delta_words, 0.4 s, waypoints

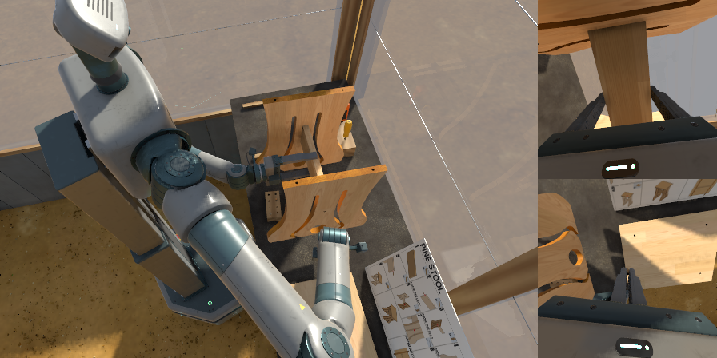R 125 1136 296, 0 100 1, -10 1 -100, 6. L 101 1064 639, 98 4 20, 5 -100 -1, 100. Base. Camera 2099, -4 88 48, 100 5 0

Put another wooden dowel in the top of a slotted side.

R left 1 up 1 tipaway 0 close 6 L right 70 down 23 away 8 tipaway 1 tipright 4 close 10 B500500500
